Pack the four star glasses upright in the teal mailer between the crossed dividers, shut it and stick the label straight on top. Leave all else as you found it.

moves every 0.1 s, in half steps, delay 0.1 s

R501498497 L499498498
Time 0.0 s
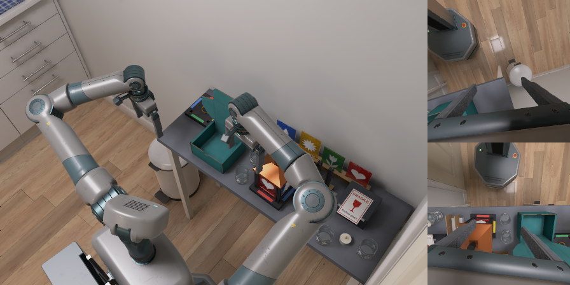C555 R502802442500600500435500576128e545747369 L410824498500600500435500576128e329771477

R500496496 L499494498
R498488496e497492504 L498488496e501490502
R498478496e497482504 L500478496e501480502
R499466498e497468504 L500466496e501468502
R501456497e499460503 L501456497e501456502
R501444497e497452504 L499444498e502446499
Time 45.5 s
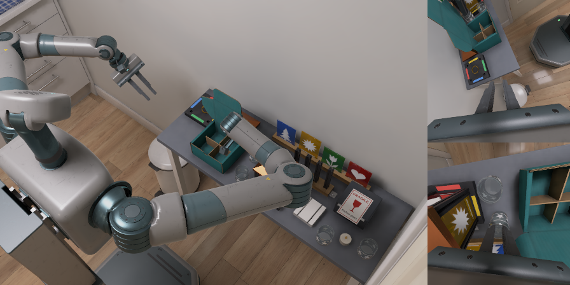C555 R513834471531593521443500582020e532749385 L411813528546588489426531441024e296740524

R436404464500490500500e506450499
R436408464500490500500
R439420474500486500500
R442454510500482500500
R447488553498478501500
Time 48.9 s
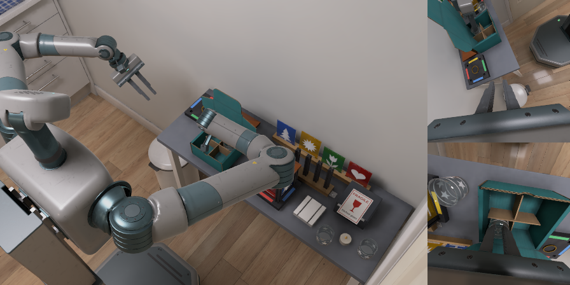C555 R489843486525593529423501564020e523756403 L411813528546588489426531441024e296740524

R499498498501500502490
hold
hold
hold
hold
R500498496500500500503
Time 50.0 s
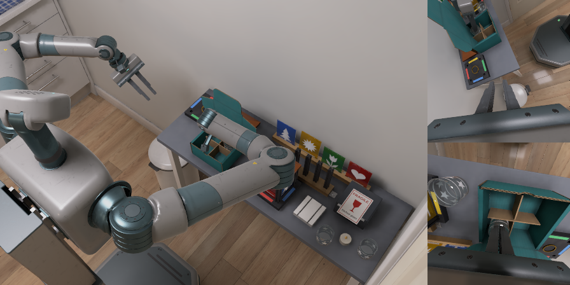C555 R489843486524593529423500564004e523756402 L411813528546588489426531441024e296740524

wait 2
R501468497 L509494495504516500500
R501438493500502500500 L518492495509530500500
R507408476500512500500e518444491 L526490493511542499500
R516398453499522503500 L528490492511546499500
R524394431498532505500 L528488492512548498500
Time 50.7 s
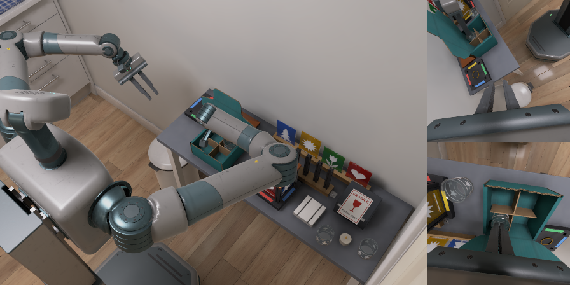C555 R490831483525593527426500568004e526749401 L414812527544589484416534459024e301740526

R527396415497540506500 L528488492512548498500e548494518
R530398407497544506500 L526488493513548500500
R531400404495544507500 L526490493513546500500
R534404403496544509500e529448435 L524490494513546500500
R541414399497542506500e530448425 L526490493512546498500
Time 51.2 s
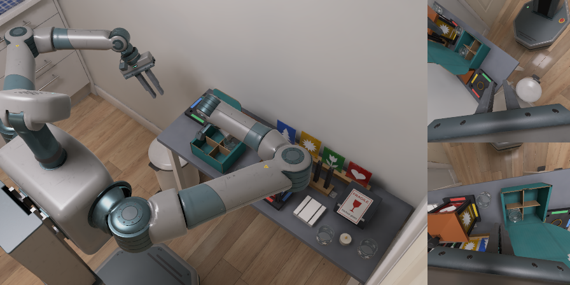C555 R496809465527595518450498586004e532737388 L420810526538590478407537494024e310739530

R557442395498532505500 L526488493511548499500
R572472392497522504500 L526490493511548499500
R584496390497514504500 L526488493512548501500
R589506391496510502500 L527490495513546500500
R589510391498510501500e514504361 L527490495513546500500
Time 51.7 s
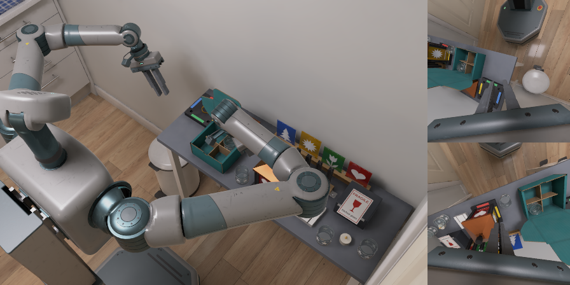C555 R511803443527596512465498594004e539734363 L425808525530592474412537530024e321739532

R589508394498508501500e506498363 L523490497512546498500
R589508394500508500500e498496363 L523490497512546498500
R587510395498508501500 L522490495512548498500
R590512396498510501500 L523490497512548498500
R591514399498510501500 L523490497513548500500
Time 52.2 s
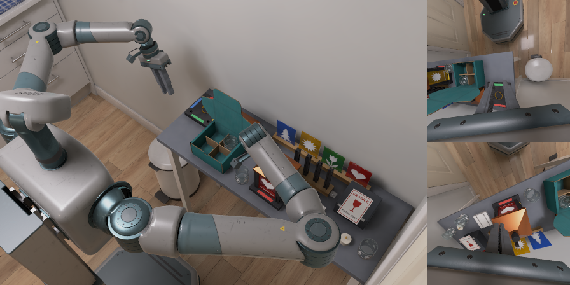C555 R530805420526596510471498596004e538734333 L431806525522594473429534561024e331738534

R599522409498514501500 L524490499512546501500e554488503
R604530420499518503500 L524490499512546501500
R609538428499522503500 L524490499511546499500
R609540433499524503500 L522492499512548498500
R611540436499524503500 L523490501512546498500
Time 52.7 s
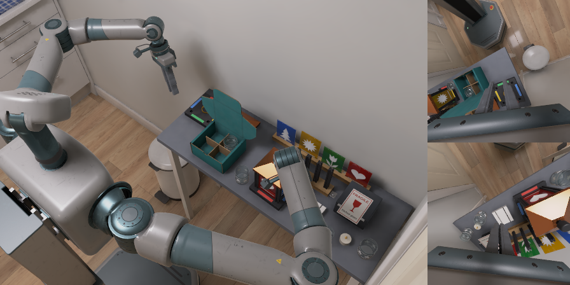C555 R553812403525597506484498599004e533736315 L436805525513596475455528585024e342736534

R611540436499522503500e492504477 L522490499512546498500
R611542436498522501500e495500487 L522490499512546498500
R611542436498522501500e499504498 L522490499512548498500
R609540437498522501500 L522490499512548498500
R609542437499522503500 L523492501513546500500
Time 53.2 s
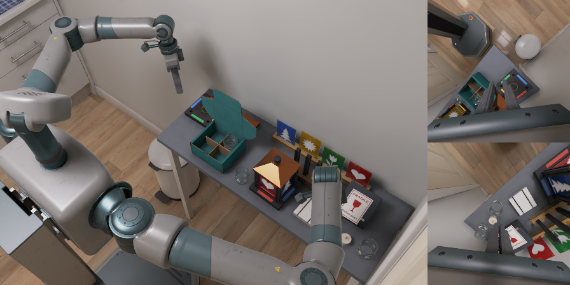C555 R577822389523597501501499600004e532737311 L442803525507598481488520597024e352734533

R609540437498522501500 L523490501513546500500
R606540439498522501500 L523490501513546500500e546488493
R592534447498520501500 L523490501511548499500e544486493
R572526457498516501500 L524490503511548499500
R541514476 L523490501511548499500
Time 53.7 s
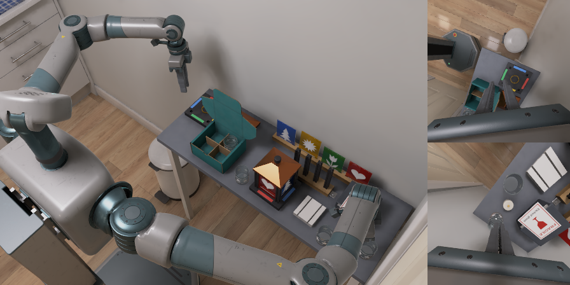C555 R599830377520598497516500599004e533740315 L447801525501599488522511597024e361732532

L523490501512546498500
R504498498 L523490501512546498500
L523488501512546498500
L525488500512544498500
L523490501511540499500
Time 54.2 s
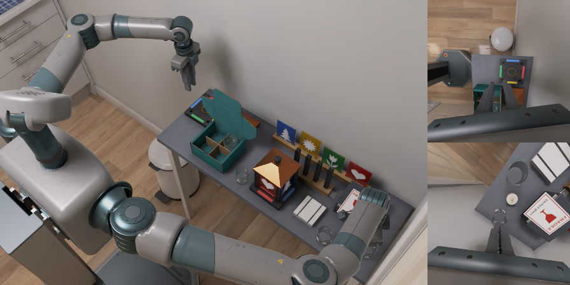C555 R601831375520598496517501598004e534740316 L453799525500600497554503584024e368730530

L514494501508528498500
hold
R496496500
L496498500500500500500
hold
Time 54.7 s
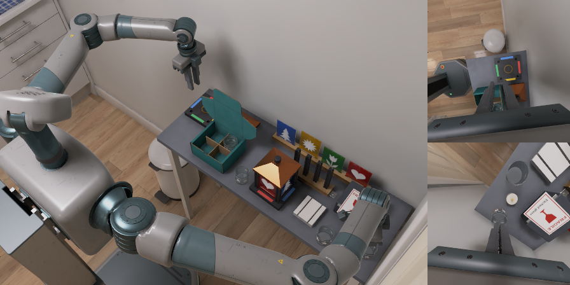C555 R601831376520598496517501598004e534740316 L455798526500600500564500577024e370729530

hold
hold
hold
R496496500 L496498500
R494494501 L494498501
hold
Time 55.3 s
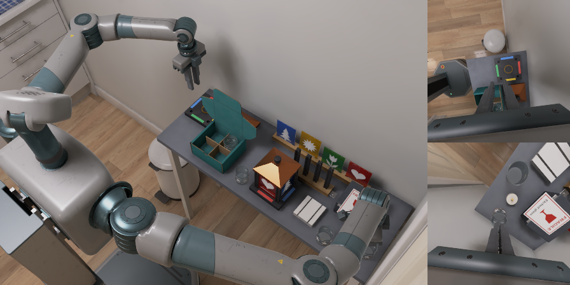C555 R601831376520598496517501598004e534740316 L455798526500600500564500577024e370729530

hold
hold
R497510499502502499500
R497524499
R497544499
R497554499
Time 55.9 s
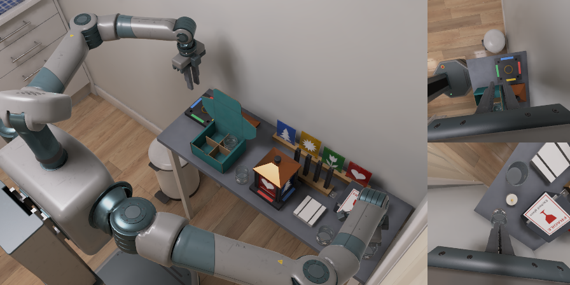C555 R601834376521598496518500598004e534741317 L455798526500600500564500577024e369729530

R497554499
R497546499
R497528499
hold
hold
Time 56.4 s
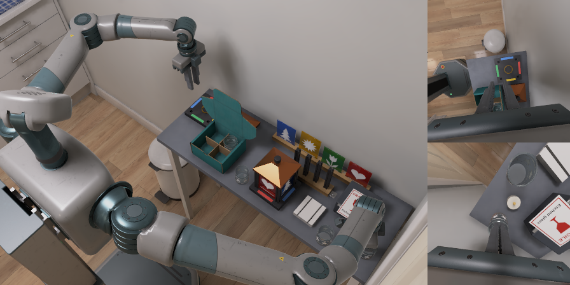C555 R601844376521598496518500598004e534745319 L455799526500600500564500577024e369729530

hold
R496496500500500500522
hold
hold
R497496499
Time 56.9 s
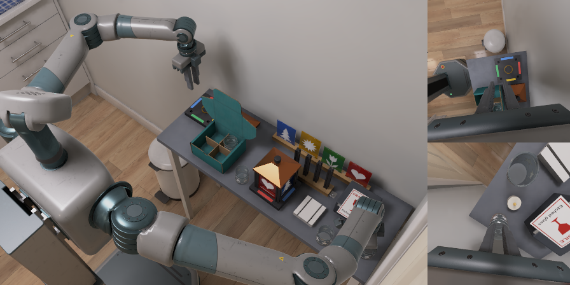C555 R601844375520598496518500598021e534745319 L455798526500600500564500577024e369729530

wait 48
R497494499
hold
R497488499
R498470501
R495446503500498500500
R483418511500492500500
R468396517500484500500e497460477
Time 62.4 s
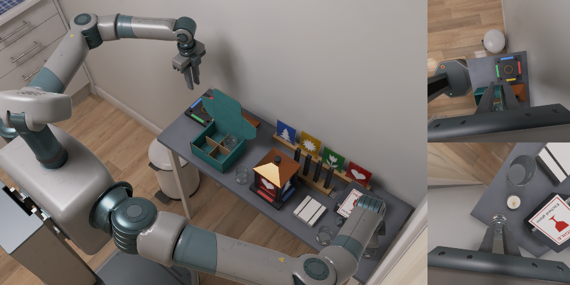C555 R601839376520598496518500598021e534743317 L455798526500600500564500577024e369729530

R456382528500476500500 Le504494498
R450374529500472500500
R447372533500470500500
R445374534500470500500
R437384543500468500500
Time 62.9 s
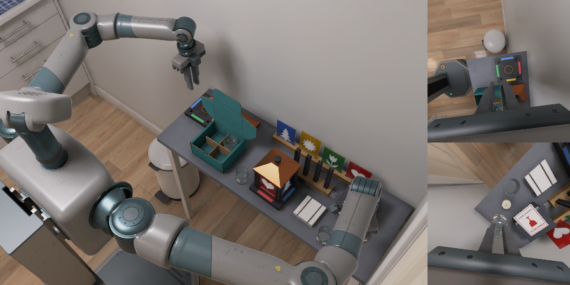C555 R592814382521598500500500600021e532734310 L455798526500600500564500577024e369728530

R425398551500468500500
R410424566500468500500
R398448577498468501500
R390466583498468501500
R389472586499468503500e515486546
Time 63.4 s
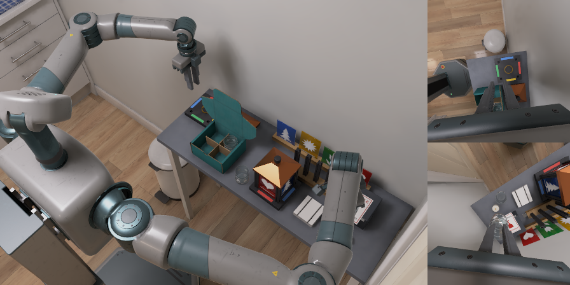C555 R575797394521598505476500597021e532732312 L455798526500600500564500577024e370728530

R388472584501468502500
R388472584501468502500
R387472585500470500500
R387472585500470500500
R387472585500470500500
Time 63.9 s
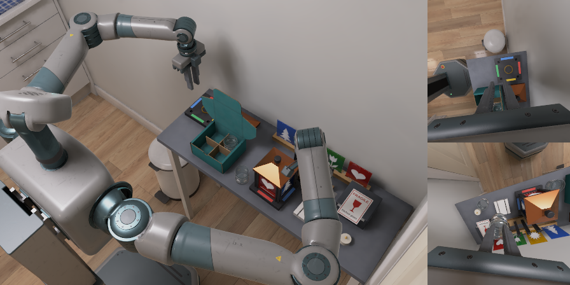C555 R552791413519598509455500589021e536729323 L455798526500600500564500577024e370728530

R388474584501468502500e516482582
R388474584501468502500e514476590
R388474584501468502500
R388480587500470500500
R390488588500474500500
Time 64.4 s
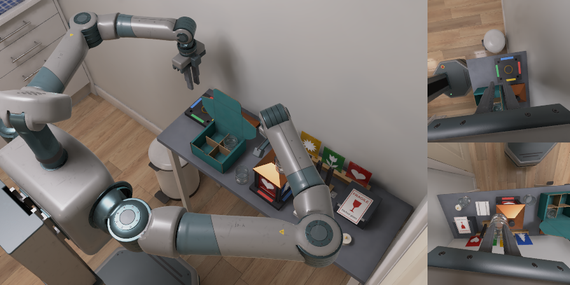C555 R529786431516598514435500576021e539725342 L455798526500600500564500577024e370728530

R399512592500480500500
R409534594501488502500
R417552596501494502500e487522629
R422560596501496502500e483524625
R423562598
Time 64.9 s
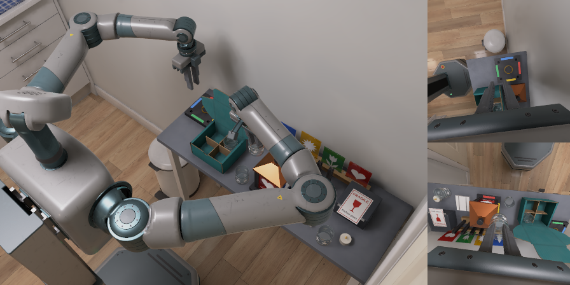C555 R509792452514598515427500568021e538727369 L455799526500600500564500577024e370728530

R423560598502496499500 L497498499
R422562596502496499500
R422560596502496499500
R424560595
R424560595503496501500e444540611
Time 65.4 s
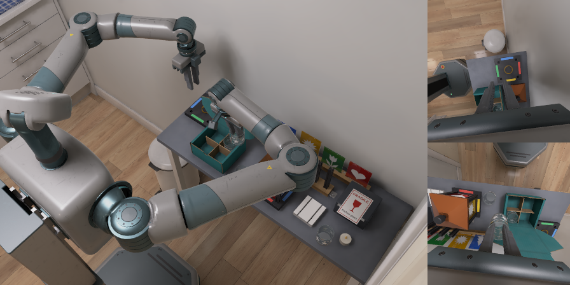C555 R493806473514598515425500566021e530735395 L455799526500600500564500577024e370728530

R424560595e439536607
R426558591502496499500
R436550579
R448540564
R469524539503498501500
